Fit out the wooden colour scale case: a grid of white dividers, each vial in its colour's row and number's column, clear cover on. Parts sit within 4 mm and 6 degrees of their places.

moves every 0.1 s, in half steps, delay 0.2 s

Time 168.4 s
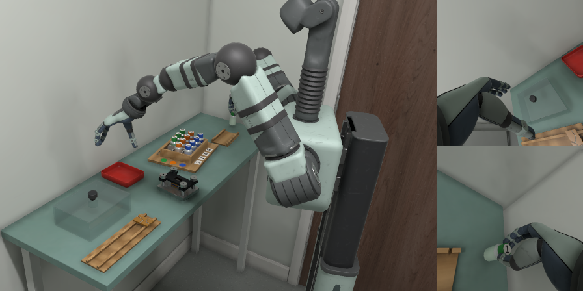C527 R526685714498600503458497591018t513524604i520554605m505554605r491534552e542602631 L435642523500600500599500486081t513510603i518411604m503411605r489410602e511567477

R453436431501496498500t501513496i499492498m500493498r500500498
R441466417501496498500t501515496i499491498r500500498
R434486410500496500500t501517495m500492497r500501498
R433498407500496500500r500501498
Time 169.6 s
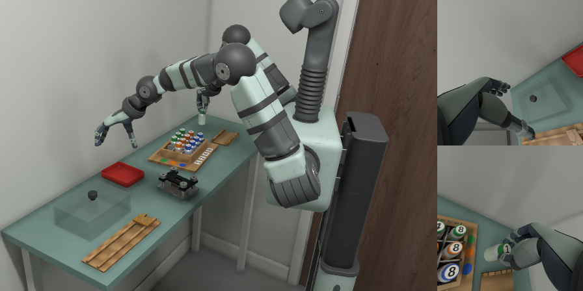C527 R489671664499600503451497587017t512524604i520553605m505554605r491536548e517579592 L435642523500600500599500486081t513510603i518411604m503411605r489410602e511567477

R433496407500496500500
R434496410500496500500
R436498414500496500500
R443500424
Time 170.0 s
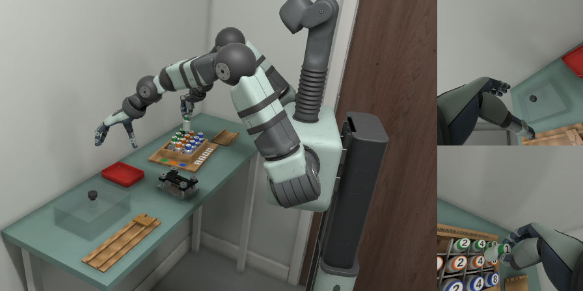C527 R472671642499600503448497586017t512524604i520553605m505554605r491536548e511578572 L435642523500600500599500486081t513510603i518411604m503411605r489410602e511567477

R456504437500498500500
R472506456500498500500e493506478
R486508475e498502496
R495504489e498502503
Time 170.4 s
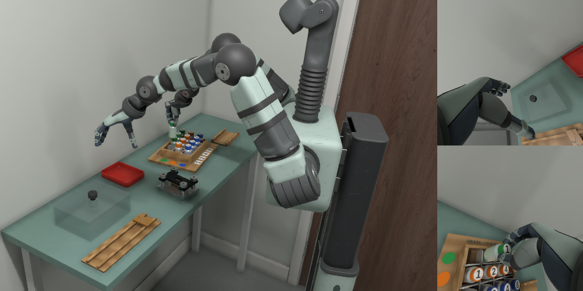C527 R463672630499600503447497585017t512524604i520553605m505554605r491536548e509580563 L435642523500600500599500486081t513510603i518411604m503411605r489410602e511567477

Re498502503
hold
R501498498
R501500498
